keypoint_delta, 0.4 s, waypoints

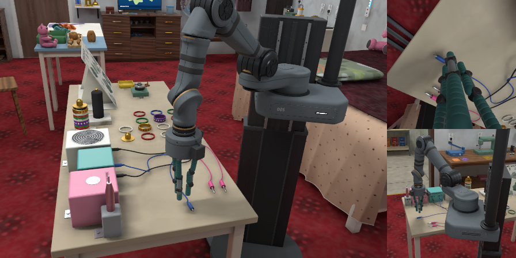R -7 596 816, 0 100 0, -97 0 -23, 24. Base. Camera 652, 2 43 90, 100 -5 0

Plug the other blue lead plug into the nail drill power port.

R521537509499500501499499501 B500500500
